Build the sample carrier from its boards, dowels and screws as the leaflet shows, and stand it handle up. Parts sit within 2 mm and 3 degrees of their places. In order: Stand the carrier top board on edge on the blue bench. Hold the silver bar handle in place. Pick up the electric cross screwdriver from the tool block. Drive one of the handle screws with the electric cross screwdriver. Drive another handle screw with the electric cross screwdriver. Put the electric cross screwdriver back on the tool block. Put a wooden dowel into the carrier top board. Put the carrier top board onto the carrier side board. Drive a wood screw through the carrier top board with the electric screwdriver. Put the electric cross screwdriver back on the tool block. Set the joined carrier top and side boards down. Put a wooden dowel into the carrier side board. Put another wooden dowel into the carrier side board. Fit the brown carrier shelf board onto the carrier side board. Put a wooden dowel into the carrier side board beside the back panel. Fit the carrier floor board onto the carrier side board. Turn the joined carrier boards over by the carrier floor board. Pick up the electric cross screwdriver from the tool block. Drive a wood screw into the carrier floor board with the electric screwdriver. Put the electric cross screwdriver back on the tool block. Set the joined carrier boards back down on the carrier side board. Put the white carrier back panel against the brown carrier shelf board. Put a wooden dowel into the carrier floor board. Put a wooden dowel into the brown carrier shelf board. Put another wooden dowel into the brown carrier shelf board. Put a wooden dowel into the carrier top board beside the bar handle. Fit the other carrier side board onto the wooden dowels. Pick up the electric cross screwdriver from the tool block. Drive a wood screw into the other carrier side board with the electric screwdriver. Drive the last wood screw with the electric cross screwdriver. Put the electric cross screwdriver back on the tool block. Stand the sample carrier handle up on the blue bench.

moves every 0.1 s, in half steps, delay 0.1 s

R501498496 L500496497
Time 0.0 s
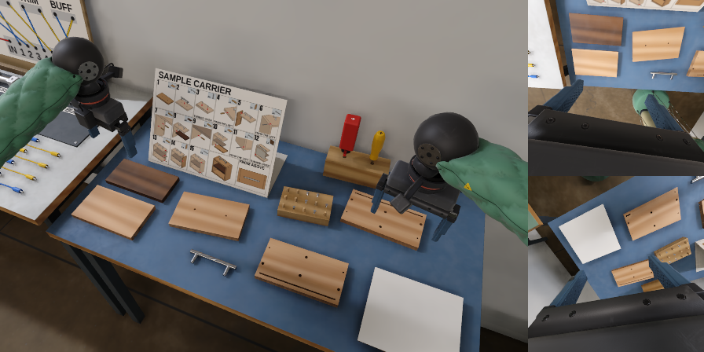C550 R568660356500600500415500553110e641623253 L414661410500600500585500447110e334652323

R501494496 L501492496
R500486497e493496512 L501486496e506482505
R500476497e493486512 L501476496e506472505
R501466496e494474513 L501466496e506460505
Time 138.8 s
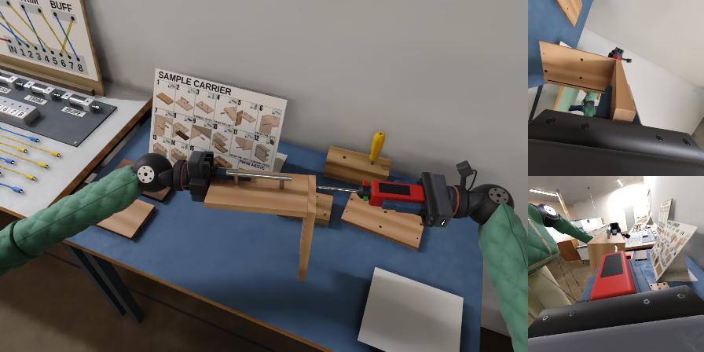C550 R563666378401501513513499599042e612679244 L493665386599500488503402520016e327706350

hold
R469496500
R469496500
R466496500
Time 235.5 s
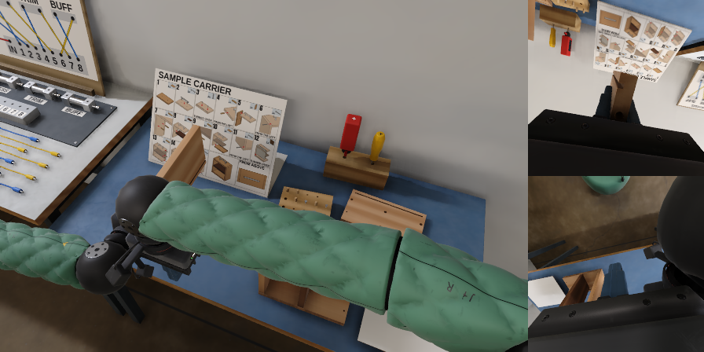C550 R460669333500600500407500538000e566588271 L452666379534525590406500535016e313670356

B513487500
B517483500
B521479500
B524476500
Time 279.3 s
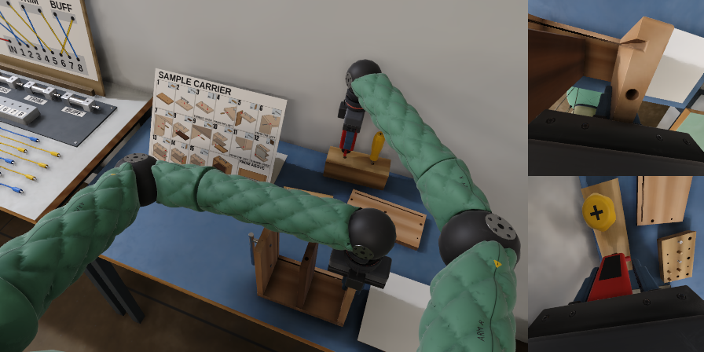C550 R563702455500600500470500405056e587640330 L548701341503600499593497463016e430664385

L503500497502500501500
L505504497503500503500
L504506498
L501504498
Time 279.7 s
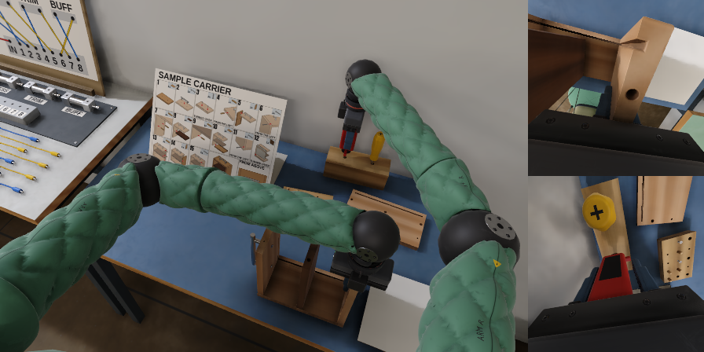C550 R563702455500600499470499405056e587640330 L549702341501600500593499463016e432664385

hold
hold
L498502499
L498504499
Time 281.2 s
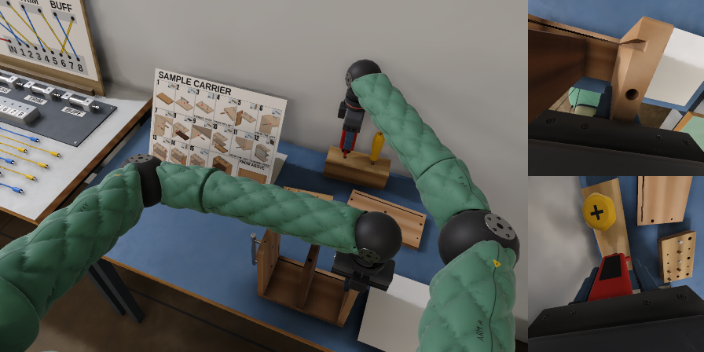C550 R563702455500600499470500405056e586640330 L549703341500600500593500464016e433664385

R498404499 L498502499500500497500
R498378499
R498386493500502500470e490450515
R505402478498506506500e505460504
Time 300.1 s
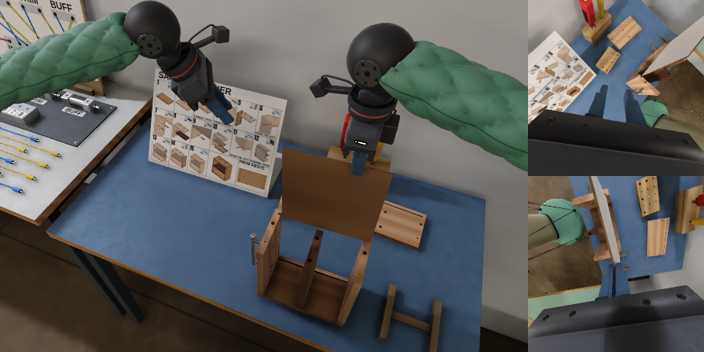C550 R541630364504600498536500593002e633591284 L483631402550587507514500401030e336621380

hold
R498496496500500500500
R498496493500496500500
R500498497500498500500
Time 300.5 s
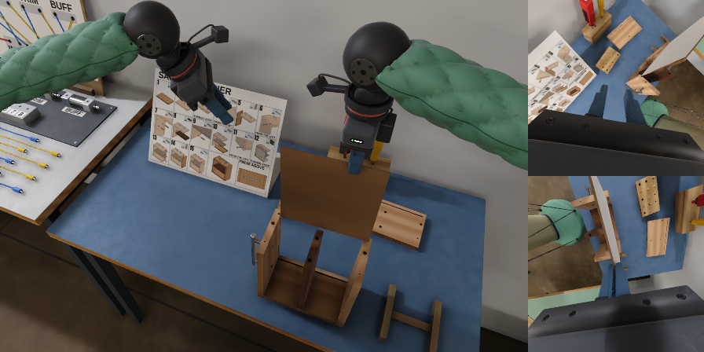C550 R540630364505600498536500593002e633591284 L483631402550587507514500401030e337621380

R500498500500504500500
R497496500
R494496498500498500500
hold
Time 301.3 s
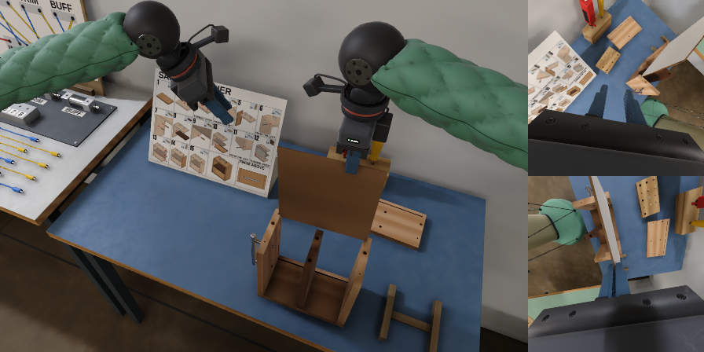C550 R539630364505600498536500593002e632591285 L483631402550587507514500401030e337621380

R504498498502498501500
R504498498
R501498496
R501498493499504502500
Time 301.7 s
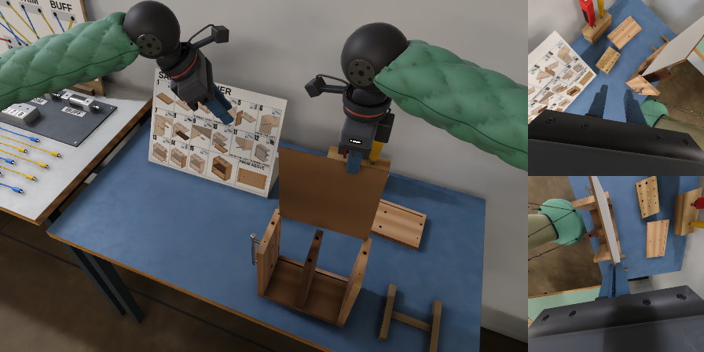C550 R539631365505600498535500594002e633592285 L483631402550587507514500401030e336621380

R501498496499502502500
R503498500502498501500
R500498497502498501500
R499498494502502501500
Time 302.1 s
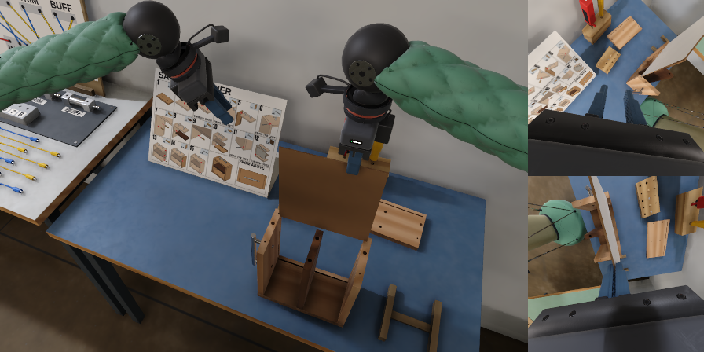C550 R540631364504600498536500593002e633592285 L483631402550587507514500401030e336621380

R501498496502500501500
R503500500
R501500498
R499500494500502503500
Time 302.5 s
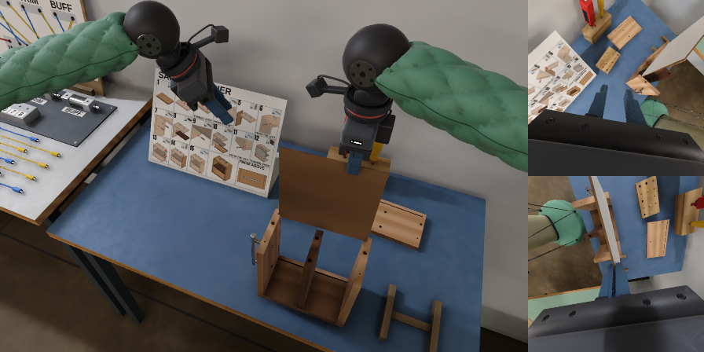C550 R540631365504600498536500593002e633592285 L483631402550587507514500401030e337621380

R502502494
R504504495502500504500
R504504495
hold
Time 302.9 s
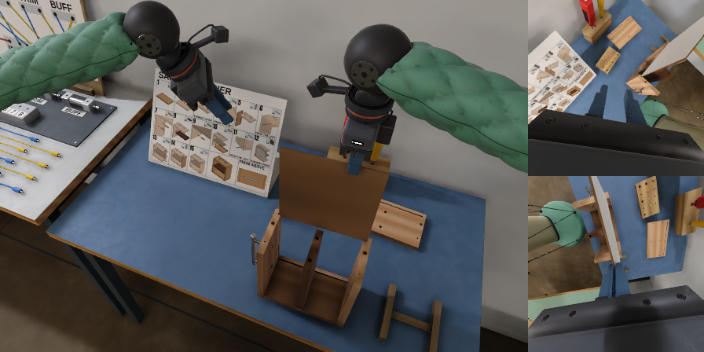C550 R540631364503600499536500593002e634592284 L483631402550587507514500401030e337621380

R503504497
hold
hold
R503500497
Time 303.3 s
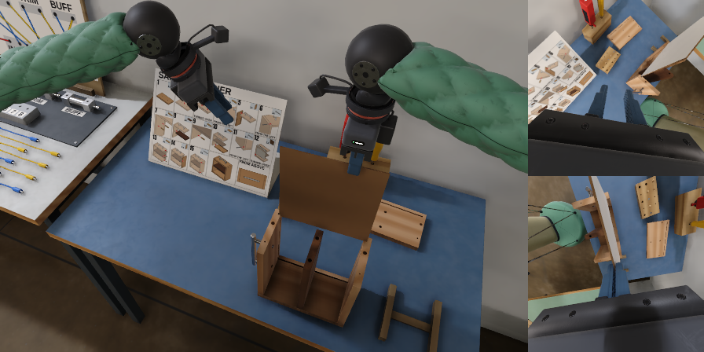C550 R540631364503600499536500593002e634592284 L483631402550587507514500401030e337621380

R501498496
R501496496
hold
hold
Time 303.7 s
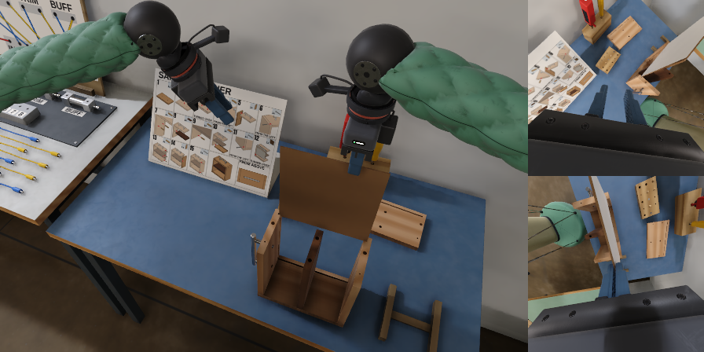C550 R540631364502600499536500593002e634593283 L483631402550587507514500401030e337621380

hold
hold
hold
R500496497
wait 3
R496496499500500497500
R492496501498500496500e485488521
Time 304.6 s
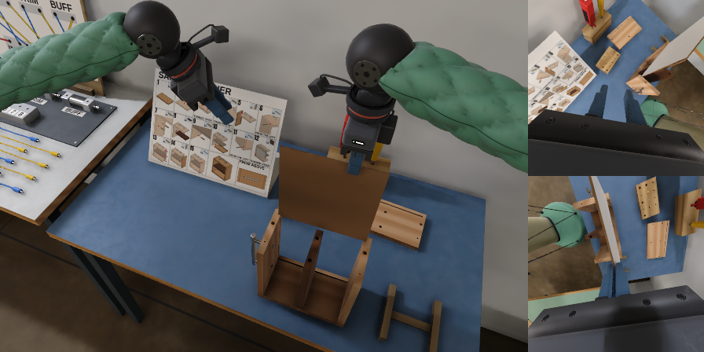C550 R540631364503600499536500593002e634592283 L483631402550587507514500401030e336621380

R493496499498500496500e487490518
R498496496e494502510
R503498497
R504498498502498501500
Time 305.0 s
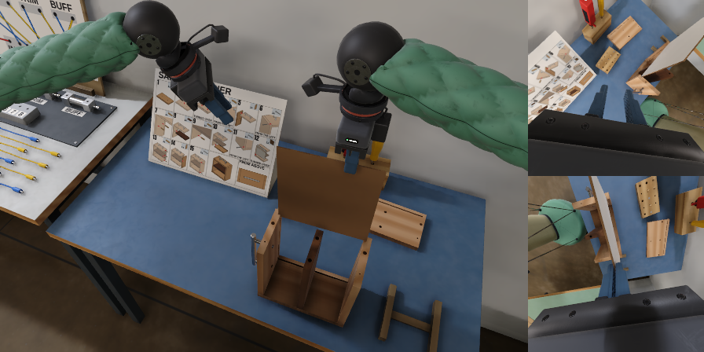C550 R539630365505600498536500593002e632590285 L483631402550587507514500401030e337621380

R503498497502500501500
R501498493
R501498496
R500498500500498500500
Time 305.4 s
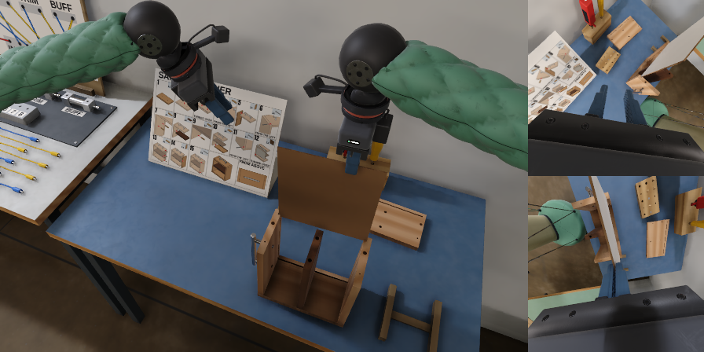C550 R539631364505600499536500593002e633591285 L483631402550587507514500401030e336621380

R501498498499500502500
R499498494
R502498494
R504498498502498501500
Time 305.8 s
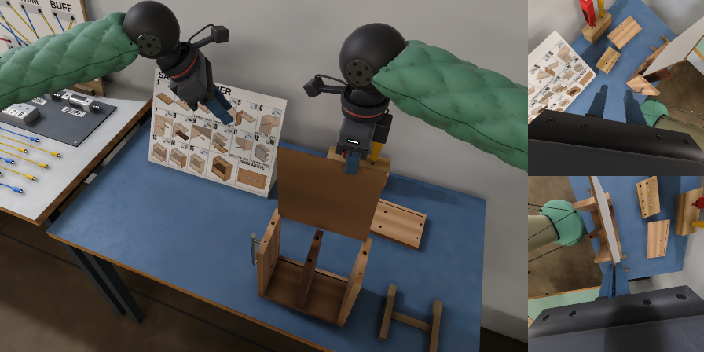C550 R539631365504600498536500593002e633591285 L483631402550587507514500401030e337621380

R504500498
R504500495502500501500
hold
hold
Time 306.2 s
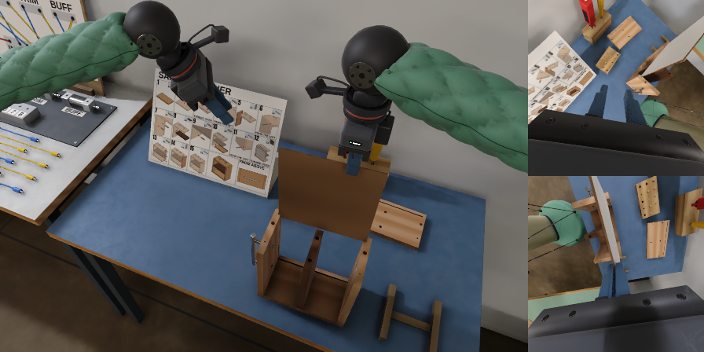C550 R539631365503600499536500593002e633592284 L483631402550587507514500401030e336621380

hold
R504508495500500503500
R506522492502500504500
R506548492
R504566495
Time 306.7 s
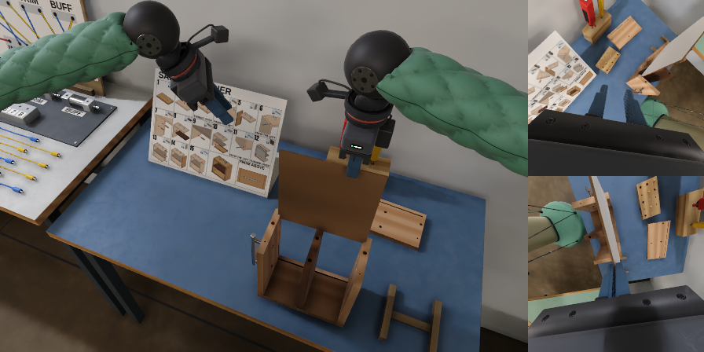C550 R540634364502600499536500593002e634594283 L483631402550587507514500401030e337621380

R501580498
R500578497e501538506
R500576497
R501576496
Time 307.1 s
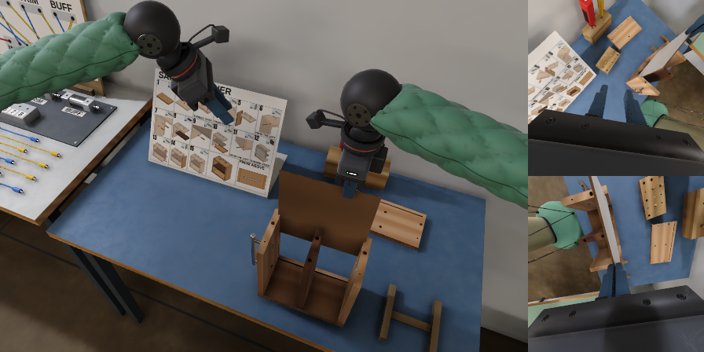C550 R540652364502600499536500593002e635603283 L483631402550587507514500401030e337621380

R500580497
R500582497
R498580499
R498574496e495536509
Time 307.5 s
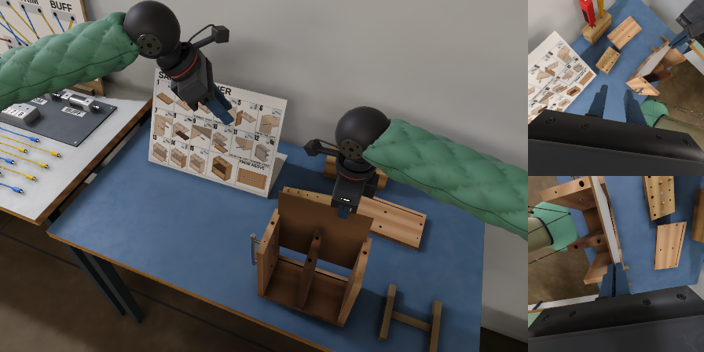C550 R540668364501600500536500593002e636612282 L483631402550587507514500401030e337621380

R498558496
R497536497
R497522497
R497516497
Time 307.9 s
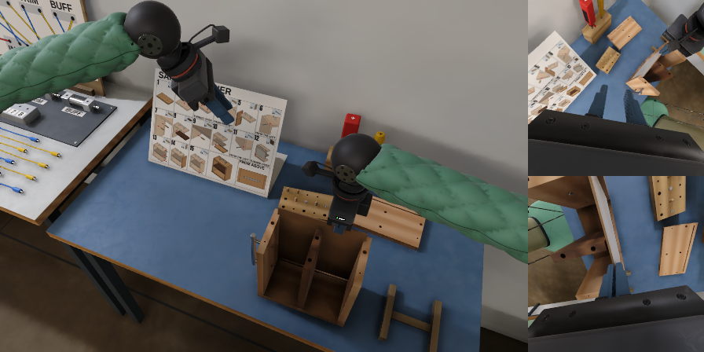C550 R540680364502600500535500594002e636616283 L483631402550587507514500401030e337621380

R500514497
R498512499
R498506499
hold
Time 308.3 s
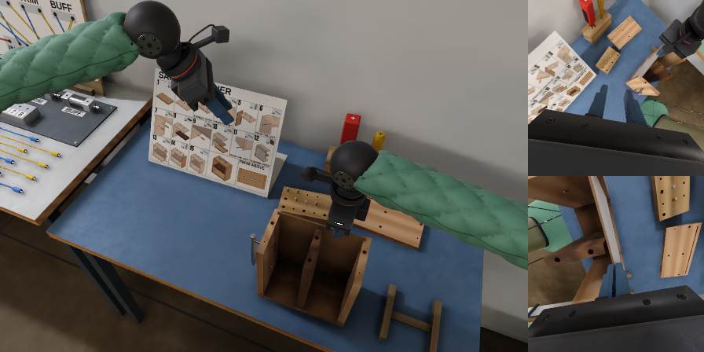C550 R540683364502600500535500594002e635618283 L483631402550587507514500401030e337621380

hold
R500496497500500500500
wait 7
R500498497500500500516 L517532504499500507488
L535568514498500512500
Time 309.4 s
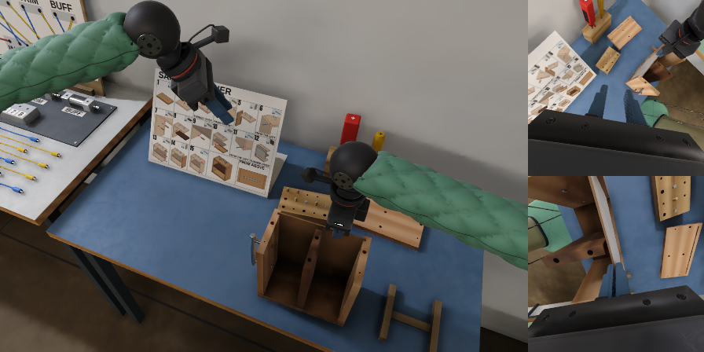C550 R540683364502600500535500594002e636618283 L483631402549587507514500401030e338622381

R500496497500502500500 L547590518497500516500
L544584519499500517500
L544584516500500516500e563526527
R501492496 L544584516500500516500
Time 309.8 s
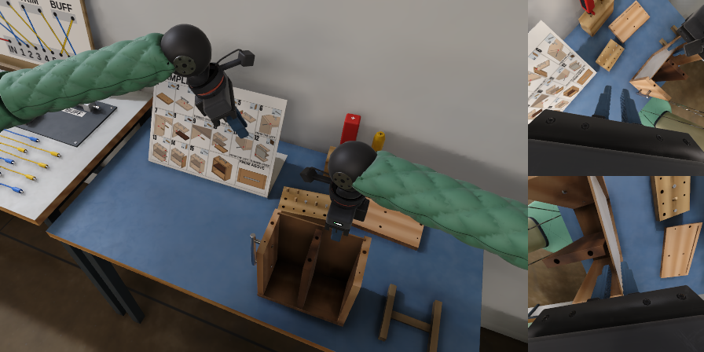C550 R540683364502600499536500593018e635618283 L492650406539592505513500401018e350627387

R500472497 L541582516500500516500
R501450498 L544584516499500517500
R507436501 L543584517498500514500
R517434504 L543584517498500514500e576528519
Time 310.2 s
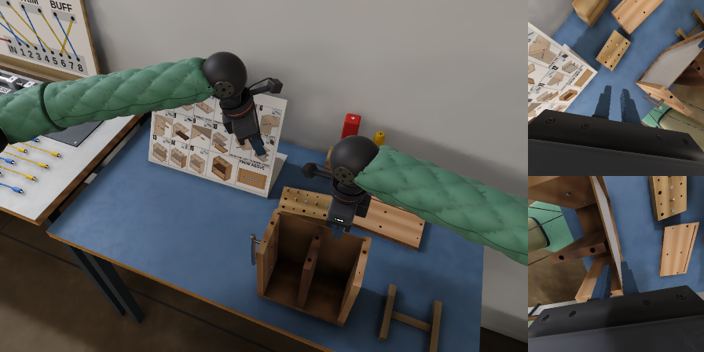C550 R541676364502600500536500593018e636614282 L501668410528596504513500401018e363633391

R544440516 L541582519500498516500
R571448528e512480479 L541580519500498516500
R591466534500502500500e513486472 L543584517499500517500
R596484538e512498476 L543582517499500517500
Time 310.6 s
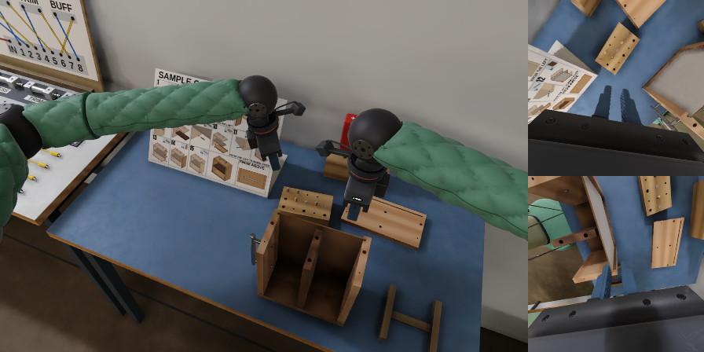C550 R549666368502600500536500593018e638610279 L509684414519598502514500401018e374636393

R596510538502502501500e511514478 L543588517497500516500
R594520540502502501500 L543578520498500514500
R584544534 L537584515500500513500
R580554533 L533582514500500513500
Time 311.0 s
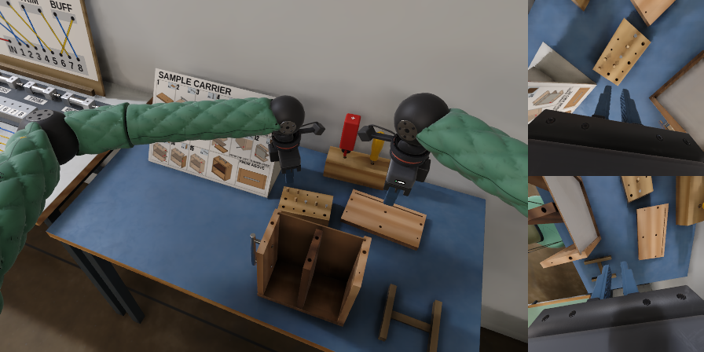C550 R572668377500600500538500593018e641611271 L519704419506600500514499401018e393644395

R572564529 L522578511501500508500
R563564527501502498500 L510568506501500506500e545530493
R534540515 L500538503
R512512505 L498510499
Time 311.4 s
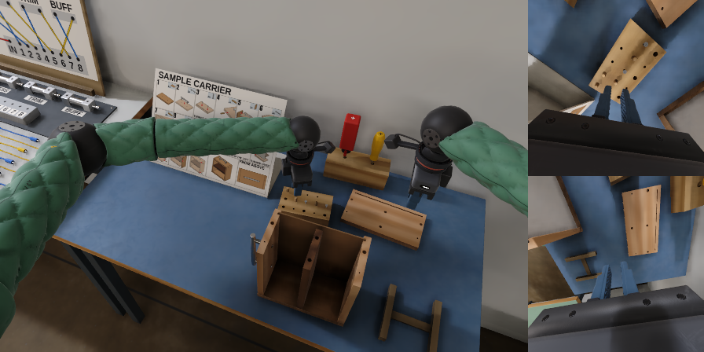C550 R587682383500600499538500592018e642617270 L524720421500600500514500401018e401649394

hold
hold
hold
R497498500
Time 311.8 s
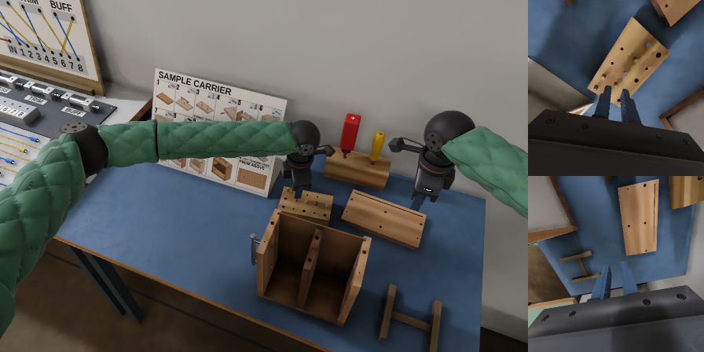C550 R587682383501600500538500592018e642617269 L524721421500600500514500401018e401649394

R496498502
R493498502 L496498499
hold
R494496501 L496496499
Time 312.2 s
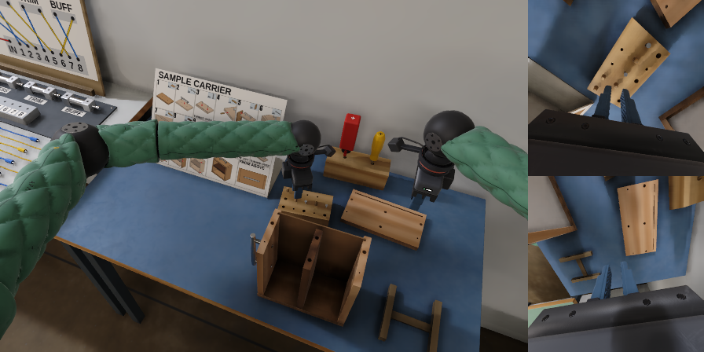C550 R587683384501600500538500592018e642617270 L524721421500600500514500401018e400649394

hold
hold
L500516497
L501532498
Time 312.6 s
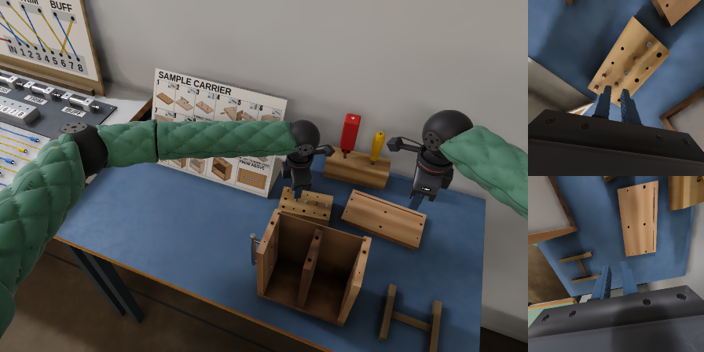C550 R587682384501600500538500592018e642617270 L524721421500600500514500401018e401650393

L500538497
L497528500
L496516499
R497496497
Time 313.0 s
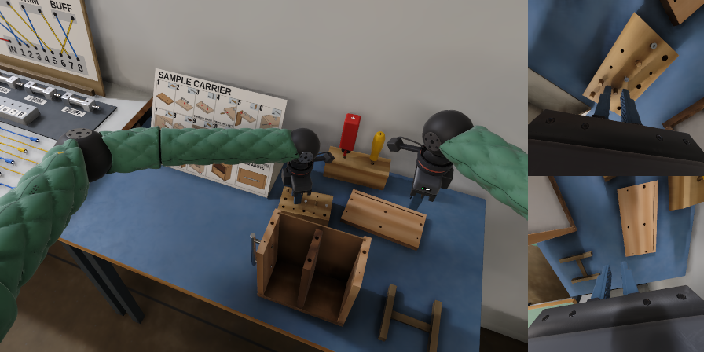C550 R587682384501600500538500592018e642617270 L524728421500600500514500401018e402653392

hold
L498496499500500500482
hold
hold
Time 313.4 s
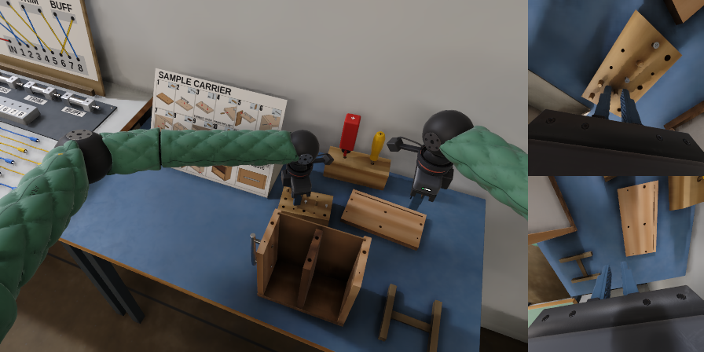C550 R587682384501600500538500592018e642617270 L524729421500600500514500401018e402653392

hold
hold
hold
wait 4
L497474497
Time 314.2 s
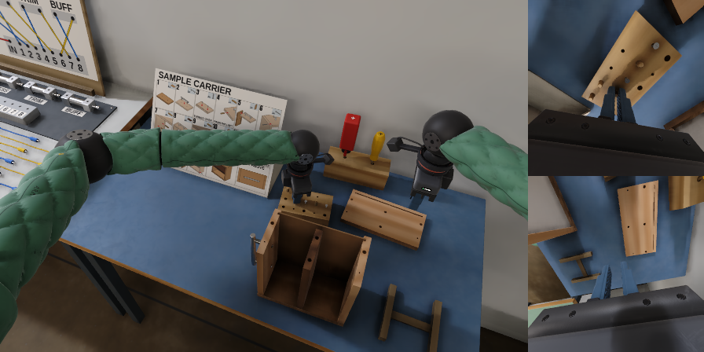C550 R587682384501600500538500592018e642617270 L524729421500600500514500401006e402653392

L495450496
L497434495e508472509
L500432487500502500500
L510414472501506498500
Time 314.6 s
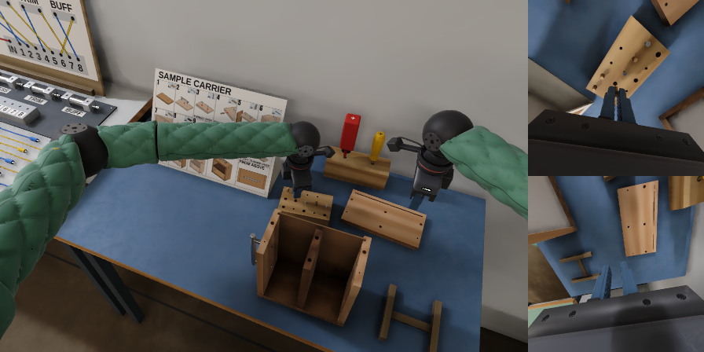C550 R587682384501600500538500592018e642617270 L524717420500600500513500401006e400648394

L517404454500510500500
L521398447500512500500
L522394443499512502500e528456510
Re494502513 L522398440499512502500
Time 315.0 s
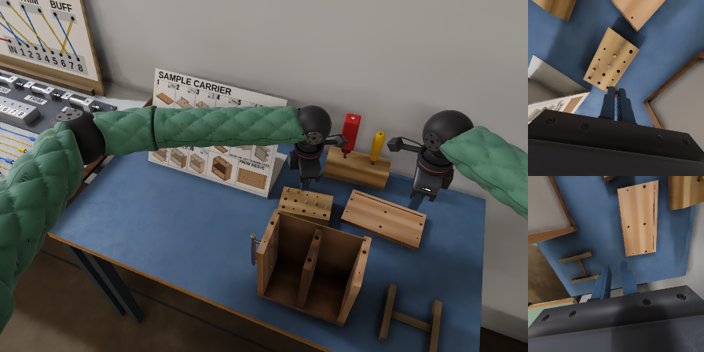C550 R587682384501600500538500592018e642617270 L528697410500600501506501400006e402640396

L524400437500512500500
L525408432498514499500
L526412431498514499500
L529418425500516500500
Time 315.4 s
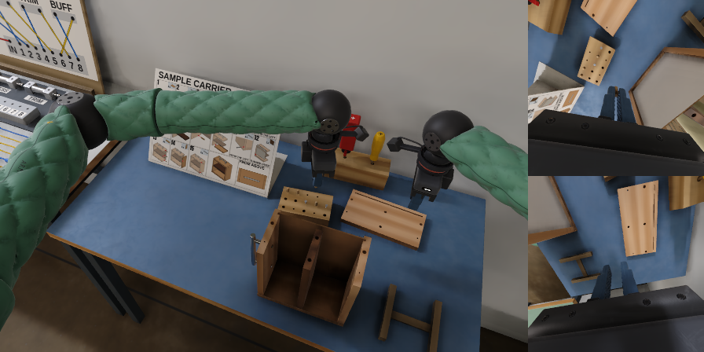C550 R587682384501600500538500592018e642617270 L534678396501600500496500400006e407631397

L531422416500518500500
L535432412499518502500
L537442406499518502500e568476497
L539460400500520500500e566482495
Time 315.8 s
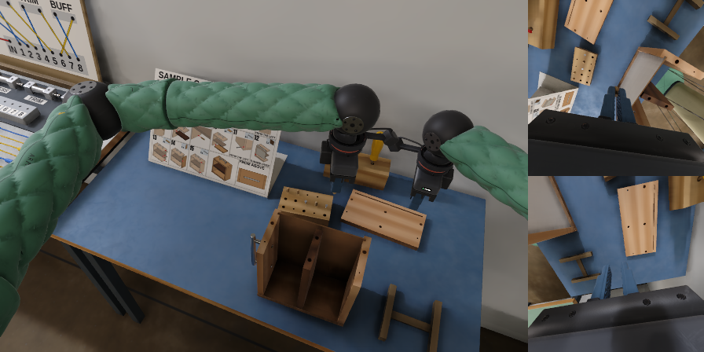C550 R587682384501600500538500592018e642617270 L542664378500600500483500401006e418625398

L539480394500522500500
L540506396500522500500
L538526404498520499500
L529548425498516499500
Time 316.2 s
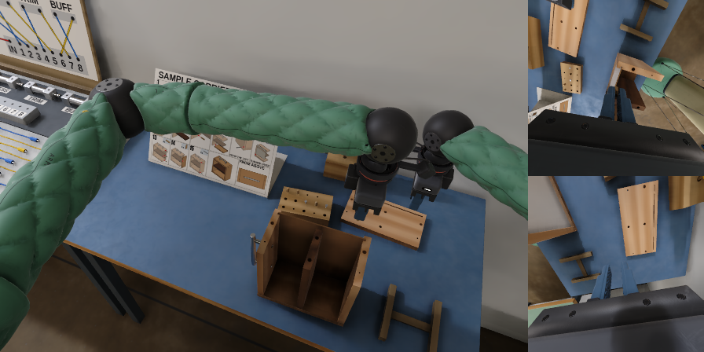C550 R587682384501600500538500592018e642617270 L550663360500600501470501405006e428623396

L514550455500510500500
L504532480
L498510493
hold
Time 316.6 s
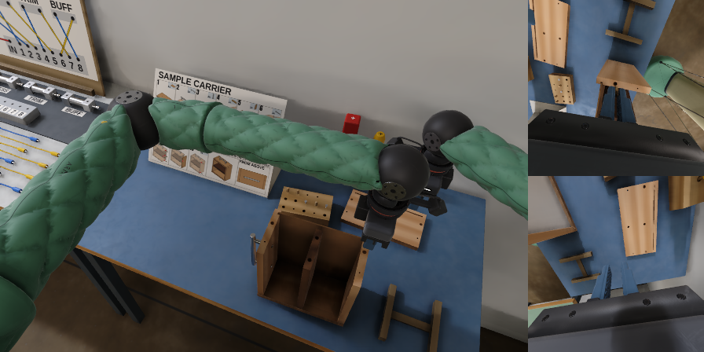C550 R587682384501600500538500592018e641617271 L553672351500600500464500407006e435629394

hold
Re495500509 L498510499
L500522500500498500500
L497522500
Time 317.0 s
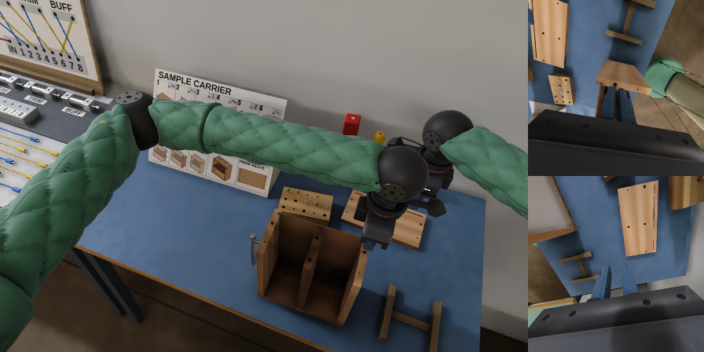C550 R587682384501600500538500592018e642616270 L553674352500600500464500407006e435629394

L496516499
L497506500
L497506497
L497504497
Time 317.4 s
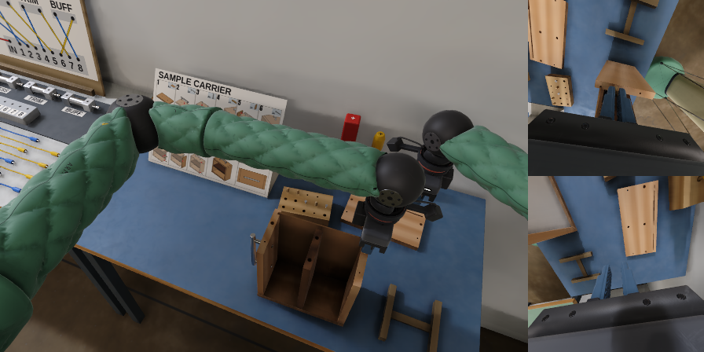C550 R587682384501600500538500592018e641616270 L553677352500600500465500406006e435631394

hold
hold
L498506496
L497512495498500499500
L497516495
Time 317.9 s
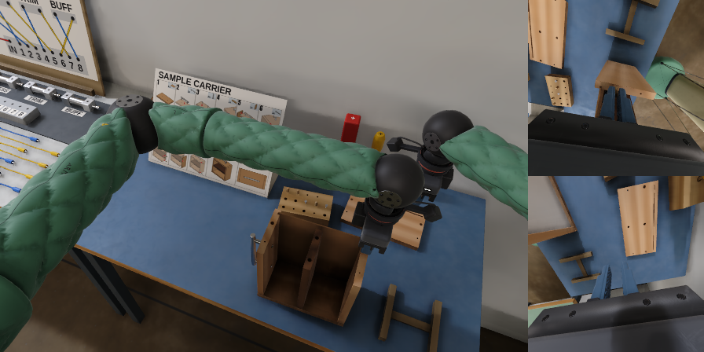C550 R587682384501600500538500592018e641616270 L553678352500600501465501406006e435632394

L497518495
L497516495
hold
L497506495
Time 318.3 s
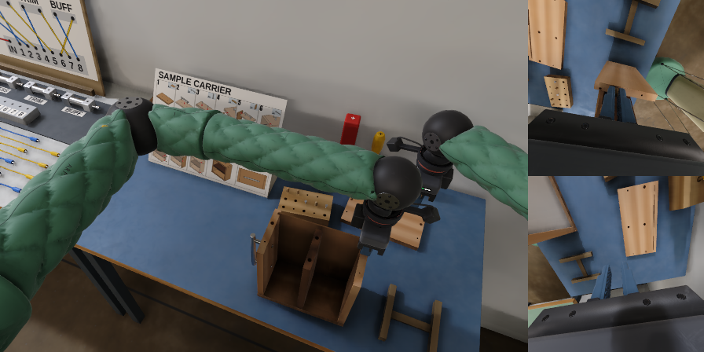C550 R587682384501600500538500592018e642616270 L553679352500600501465501406006e435632394

L497500495500500500510
hold
hold
hold
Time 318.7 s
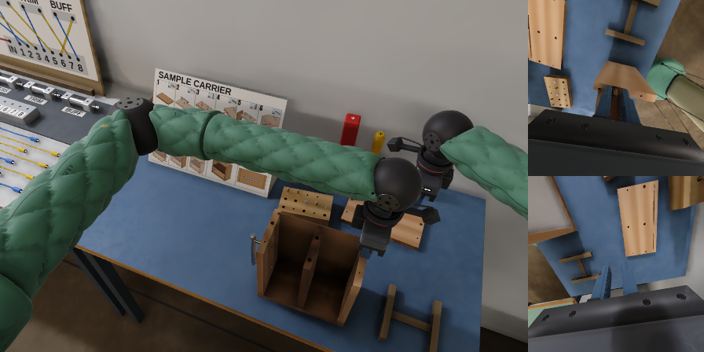C550 R587683384501600500538500592018e642616270 L553680351500600501465501406016e435633394

L496494499
L497486500
L497478500
L498476499
